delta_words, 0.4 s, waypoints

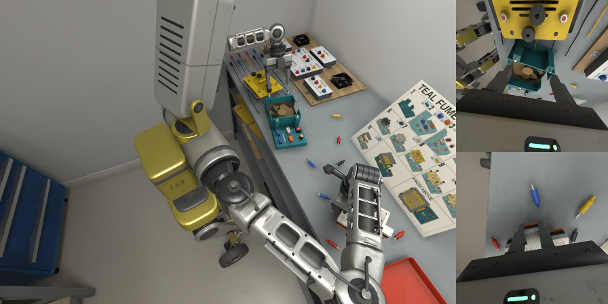R 301 743 252, 0 100 0, 63 0 77, 25. L 160 658 789, 6 93 -37, 97 3 23, 78. Base. Camera 1640, -9 83 55, 99 10 0

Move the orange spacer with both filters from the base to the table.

R down 26 tipaway 0 close 25 L right 5 down 1 near 6 tipnear 2 cw 7 tipright 2 B499500500
